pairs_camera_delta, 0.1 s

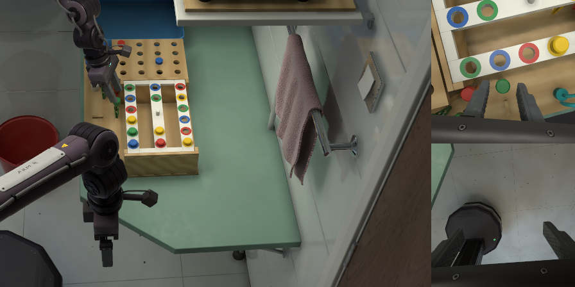R -226 195 1460, -9 65 76, 10 76 -64, 110. L -290 -146 2020, 24 68 69, -20 73 -65, 37. Base. Camera 2317, 9 -65 -76

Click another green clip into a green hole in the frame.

R: position x=+0 y=+0 z=+0 | L: position x=+0 y=+7 z=+7 grip=-37 | base forward=+0 left=+0 turn_left=+0.0
